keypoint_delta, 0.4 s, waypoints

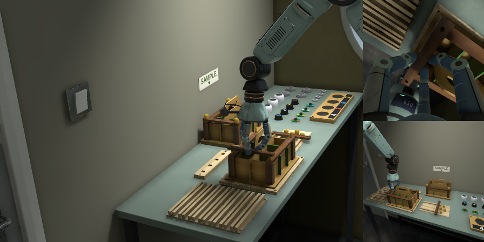R 169 648 1447, -9 98 -16, 49 19 85, 21, tips 0 -22 147, 13 10 145, -13 10 145. Base. Camera 772, -3 35 94, 100 8 0

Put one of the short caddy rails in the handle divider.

R500511500507503512493498487t500507498i497496498m502497499 B500500500
